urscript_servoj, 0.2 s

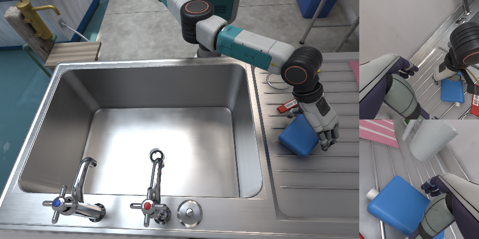R joints 104 -17 -89 37 87 -57 12, 655 260 304, 0 0 -100, 71 71 0, 93, tips 15 -14 120, 21 108 116, 4 110 120, -12 110 117, -28 106 95. L joints 112 56 -63 87 83 -94 18, 586 316 520, 0 0 -100, -98 20 0, 93, tips 15 10 122, 21 -103 119, 4 -105 123, -13 -106 119, -28 -102 98. Torso joints 270. Camera 946 -63 886, -49 -9 -87, -4 100 -8
servoj([1.8124, -0.3021, -1.5578, 0.6500, 1.5103, -0.9951, 0.2015]) # right
rq_move(0) # right
set_thumb([0.015, -0.014, 0.120]) # right
set_index([0.021, 0.108, 0.116]) # right
set_middle([0.004, 0.110, 0.120]) # right
set_ring([-0.012, 0.110, 0.117]) # right
set_little([-0.028, 0.106, 0.095]) # right
servoj([1.9603, 0.9825, -1.0909, 1.5142, 1.4552, -1.6450, 0.3155]) # left
rq_move(0) # left
set_thumb([0.015, 0.010, 0.122]) # left
set_index([0.021, -0.103, 0.119]) # left
set_middle([0.004, -0.105, 0.123]) # left
set_ring([-0.013, -0.106, 0.119]) # left
set_little([-0.028, -0.102, 0.098]) # left
set_torso([0.270])

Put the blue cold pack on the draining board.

servoj([1.8568, -0.2792, -1.5280, 0.6866, 1.5160, -1.0404, 0.2156]) # right
set_thumb([0.014, -0.015, 0.119]) # right
set_index([0.021, 0.108, 0.117]) # right
set_middle([0.004, 0.109, 0.121]) # right
set_ring([-0.012, 0.109, 0.117]) # right
set_little([-0.029, 0.107, 0.095]) # right
